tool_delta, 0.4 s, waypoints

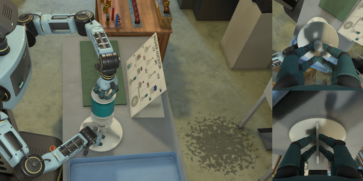R -32 1459 800, 15 88 45, -95 0 33, 1, tips 19 -9 130, 19 8 131, -19 8 131, -19 -8 131. L 3 1151 853, -1 100 0, 81 1 59, 17, tips 18 17 130, 19 -17 130, -19 -6 126, -19 5 126. Base. Camera 1516, 9 79 61, 99 -12 0

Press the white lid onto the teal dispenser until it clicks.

R500500500500500500499t500508496i500485493m500484492r500518491 L499499514501501500486t500482493i500527487m500514493r500486493
